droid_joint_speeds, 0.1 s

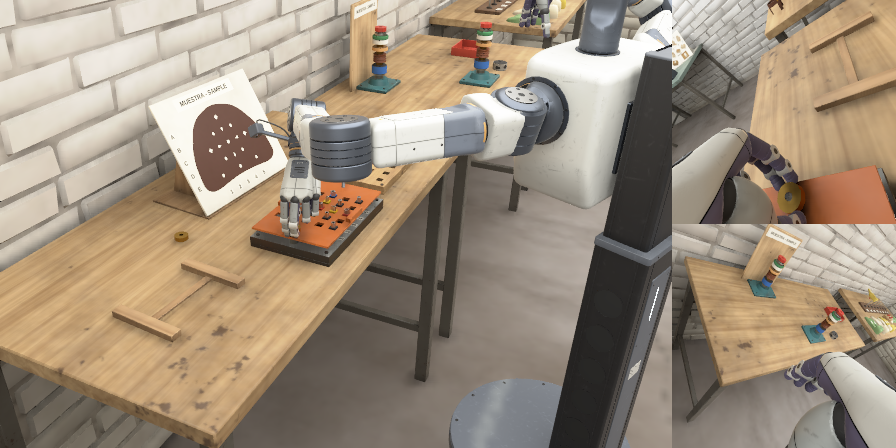R joints 119 75 -74 128 -94 113 -105, 398 -340 328, 0 0 -100, 88 -48 0, 96, tips 15 -12 123, 21 106 124, 4 106 125, -13 107 122, -28 104 102. L joints 102 77 -113 111 79 -115 165, 375 484 61, 0 0 -100, 67 -74 0, 25, tips 15 -23 125, 25 -63 126, 7 -64 126, -10 -40 66, -22 -39 59. Torso joints 657. Base. Camera -548 1207 726, 64 -59 -49, -67 -74 0

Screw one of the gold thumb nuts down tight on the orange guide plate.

[0.00, 0.00, 0.00, 0.00, 0.00, 0.00, 0.00, 0.00, 0.000, 0.000, 0.000, 0.000, 0.000, 0.000, 0.000, 0.000, 0.000, 0.000, 0.000, 0.000, 0.000, 0.000, 0.000, 0.00, 0.00, 0.00, 0.00, 0.00, 0.00, 0.00, 0.90, 0.011, -0.120, -0.018, -0.016, 0.078, -0.006, -0.010, 0.015, -0.017, 0.000, 0.000, 0.000, 0.000, 0.000, 0.000, 0.000, 0.000, 0.000, 0.00]
